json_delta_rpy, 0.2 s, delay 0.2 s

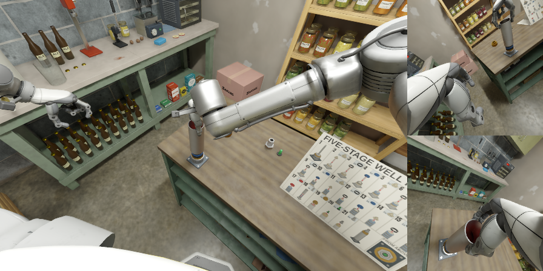R 557 182 233, 0 0 -100, 88 48 0, 53, tips 12 11 134, 26 80 135, 7 81 135, -11 46 60. L 434 600 252, -4 -6 -100, -86 50 0, 37, tips 13 -14 128, 16 -88 129, 7 -47 80, -11 -43 71. Base. Camera 130 27 707, 62 18 -76, 28 -96 0

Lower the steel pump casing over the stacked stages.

{"right": {"position": {"x": -0.3, "y": -0.3, "z": -4.9}, "grip": 0.37}}
